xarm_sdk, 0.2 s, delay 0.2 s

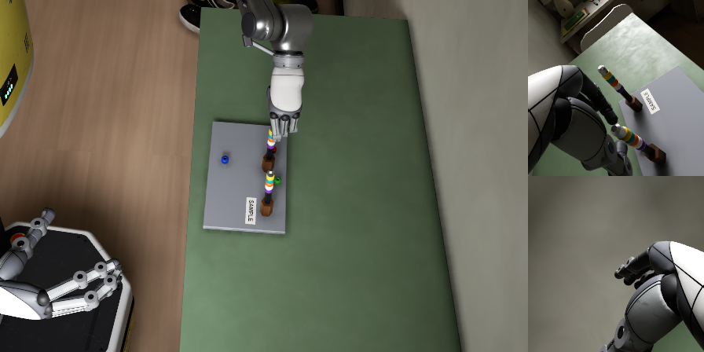R 362 -418 558, 54 84 7, 84 -54 -4, 104, tips 9 -10 133, 25 112 135, 7 113 135, -11 113 131. L 601 158 151, 0 0 -100, -14 99 0, 12, tips 16 -31 122, 18 -71 124, 6 -47 79, -11 -43 71. Base. Camera 586 -930 1444, 0 60 -80, 99 11 9
right.set_servo_cartesian([362.1, -418.3, 557.7, -27.9, -85.2, -95.0])
right.set_gripper_position(850)
right.move_thumb(8.8, -10.0, 133.1)
right.move_index(24.9, 112.2, 134.9)
right.move_middle(6.5, 112.7, 135.3)
right.move_ring(-11.4, 113.1, 131.3)
left.set_servo_cartesian([601.0, 158.0, 151.2, -179.9, 0.2, -171.7])
left.set_gripper_position(99)
left.move_thumb(16.4, -30.6, 122.2)
left.move_index(17.6, -71.0, 124.2)
left.move_middle(6.5, -46.7, 79.2)
left.move_ring(-10.7, -43.4, 70.7)
base.move(0.0, 0.0, 0.0)

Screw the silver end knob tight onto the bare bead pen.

right.set_servo_cartesian([362.1, -418.1, 557.8, -27.1, -85.3, -95.9])
left.set_servo_cartesian([606.3, 159.7, 161.4, -180.0, -1.9, -168.2])
left.set_gripper_position(185)
left.move_thumb(15.4, -22.4, 122.2)
left.move_index(16.7, -78.3, 123.9)
left.move_middle(6.3, -46.9, 79.7)
left.move_ring(-10.7, -43.3, 70.2)
base.move(0.1, -0.2, 0.0)
